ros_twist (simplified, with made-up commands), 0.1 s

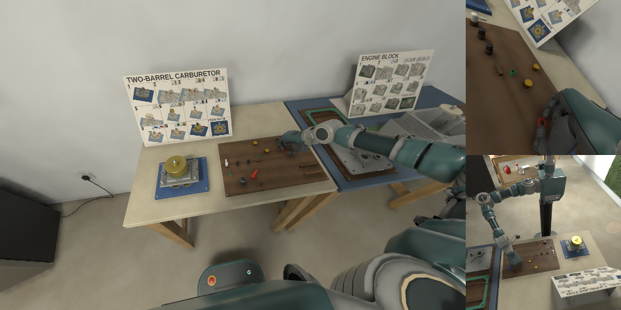R 529 -331 -1, 1 0 -100, 86 50 1, 7, tips 18 30 107, 18 61 109, 6 43 67, -10 40 59, -21 40 53. Base. Head -10 52. Camera 127 -18 552, 60 -10 -79, -17 -98 0

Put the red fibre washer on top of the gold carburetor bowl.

twist: {linear: {x: -0.017, y: 0.099, z: 0.078}, angular: {x: 0.00, y: 0.00, z: 0.00}}
gripper: {position: 0.000}
thumb: {thumb_x: 0.000, thumb_y: 0.000, thumb_z: 0.000}
index: {index_x: 0.000, index_y: 0.000, index_z: 0.000}
middle: {middle_x: 0.000, middle_y: 0.000, middle_z: 0.000}
ring: {ring_x: 0.000, ring_y: 0.000, ring_z: 0.000}
little: {little_x: 0.000, little_y: 0.000, little_z: 0.000}
cmd_vel: {linear: {x: 0.000, y: 0.000}, angular: {z: 0.00}}
head: {pan: 0.00, tilt: 0.00}
